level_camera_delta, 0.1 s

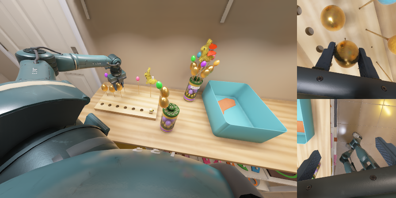R 530 115 -5, 0 100 -1, 15 -1 -99, 110. L -214 459 564, -10 99 10, 73 0 69, 44. Base. Head 37 46. Camera 600, 0 72 70, 100 0 0

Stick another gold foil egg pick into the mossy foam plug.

R500500500 L511470493499500501495 B500500500
